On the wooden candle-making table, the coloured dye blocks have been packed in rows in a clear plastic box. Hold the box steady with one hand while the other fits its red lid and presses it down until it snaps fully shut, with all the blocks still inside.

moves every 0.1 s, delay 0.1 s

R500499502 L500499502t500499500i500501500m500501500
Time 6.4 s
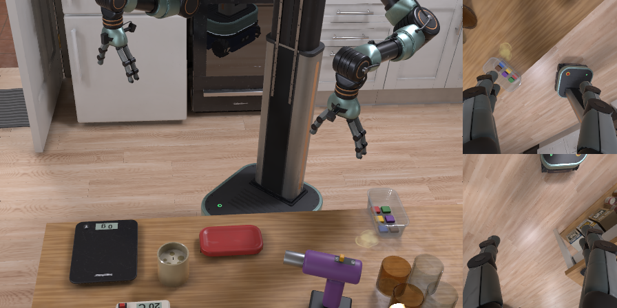C538 R417743671500600500578500438126t500425646i512574647m488574647e464710730 L577742584500600500422500562126t500575645i512426647m488426647e632686642

L503500501500504501500t500495500i500505500m500505500
L507502499500511502500
L514504497501521503500t500495500i500505500m500505500
L519507495501529504500t500496500i500504500m500504500
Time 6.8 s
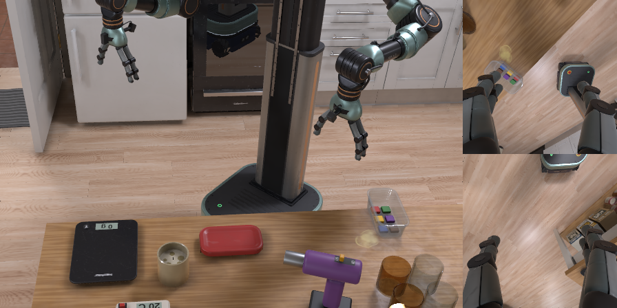C538 R417743671500600500578500438126t500425646i512574647m488574647e464710730 L580743583498600501432498574122t500570646i512431647m488431647e635683642

L522508494501534505500t500496500i500505500m500505500
L523509494501535505500
L523509494501536505500i500501500m500501500
L523508493501536506500t500491502i500507501m500507501
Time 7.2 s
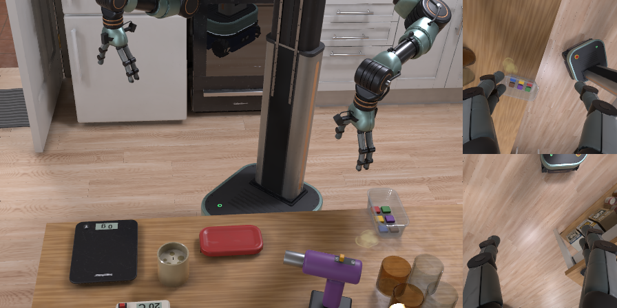C538 R417743671500600500578500438126t500425646i512574647m488574647e464710730 L589747580492600506476492597113t500566646i512436647m488436647e638677641

L522508494501536506500t500498501i500502501m500502501
L522508494501535505500t500492502i500508501m500508501
L522509494501536505500t500504498i500497499m500497499
L523509493501536505500i500496499m500496499
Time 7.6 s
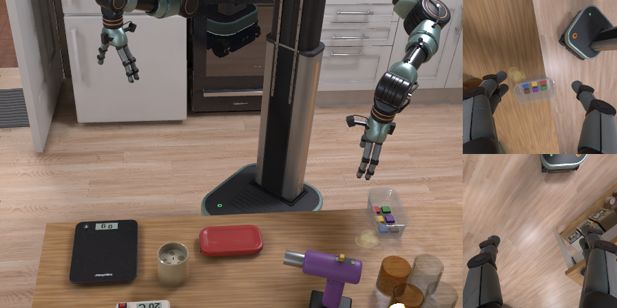C538 R417743671500600500578500438126t500425646i512574647m488574647e464710730 L598751576489599513526490596102t500560647i512441648m488441648e636679641

L522509494501536505500t500505498
L522509494501537505500
L521509494500536505500
L522509493500536505500
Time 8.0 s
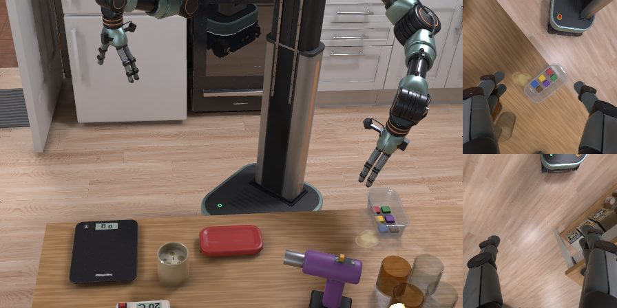C538 R417743671500600500578500438126t500425646i512574647m488574647e464710730 L607755572490597521570492571112t500565645i512436647m488436647e629684638

L522509493501536505500
L522508493501536504500
L519507495500532504500
L516506496500527503500
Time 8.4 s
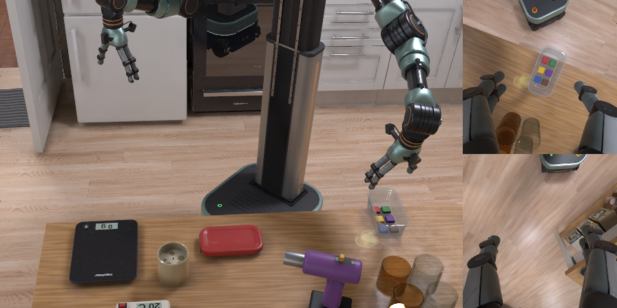C538 R417743671500600500578500438126t500425646i512574647m488574647e464710730 L616759569494596526595498530112t500565645i512436647m488436647e619685632

L511504498500520502500
L507502499500513501500
L504500500500507500500
hold
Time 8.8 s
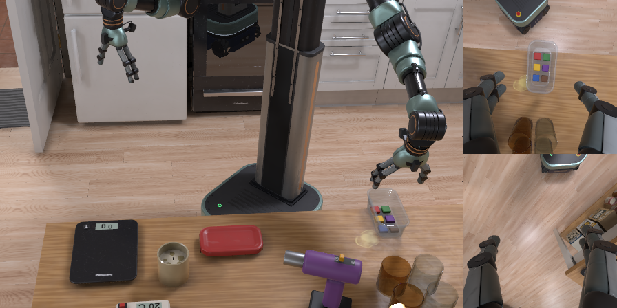C538 R417743671500600500578500438126t500425646i512574647m488574647e464710730 L619761567497596528600500509112t500565645i512436647m488436647e615684628

L500498502
hold
hold
R500501501 L500500502
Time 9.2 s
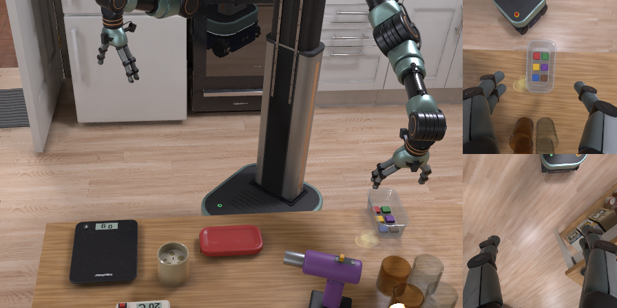C538 R417743671500600500578500438126t500425646i512574647m488574647e464710730 L620761567498596528600500509112t500565645i512436647m488436647e615684628

R500507501e499506499 L500506502e499507499
R500514501e499514499 L499513502e499515499
R500521502e499521499 L499520502e498521499
R499525501e500522500 L499524501e495521497
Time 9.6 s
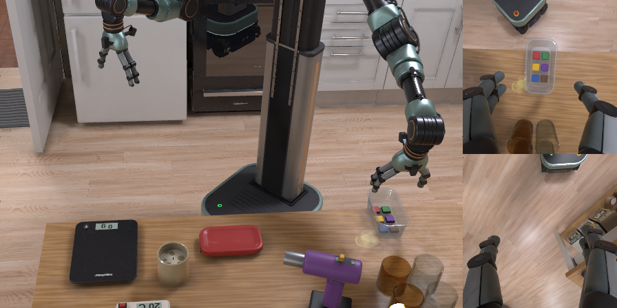C538 R417749671500600500578500438126t500425646i512574647m488574647e464715730 L620767568498596528600500509112t500565645i512436647m488436647e614689628

R499526501e500522500 L500525502e495522497
R500523502e500522500 L500522502e497522498
R500521502e500522499 L500521502e498521499
R500521502e500521499 L500520502e498521499
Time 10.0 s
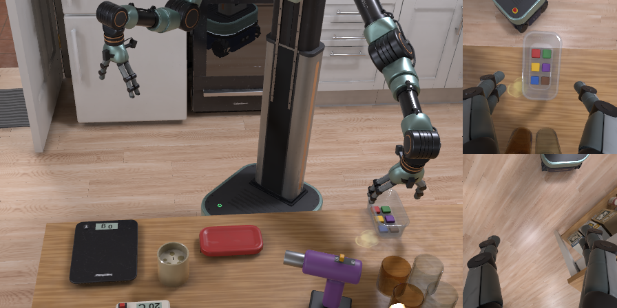C538 R417759671500600500578500438126t500425646i512574647m488574647e464725730 L620777567498596528600500509112t500565645i512436647m488436647e613698628

R500521501e499521499 L499520502e498522499
R500519501e499520498 L499518501e499521499
R500519501e499521499 L499519502e499521499
R500521501e499521499 L500520502e499521499
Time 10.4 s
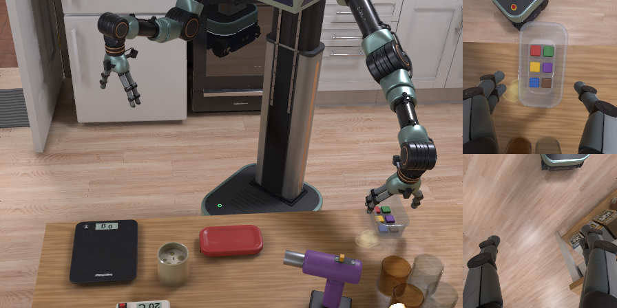C538 R417768671500600500578500438126t500425646i512574647m488574647e464734730 L619786567498596528600500509112t500565645i512436647m488436647e613708628

R500521501e499521499 L500520502e499521499
R500519501e499521498 L500518502e501522500
R499512501e498518498 L499512502e504519501
R499505501 L500504502e502510501
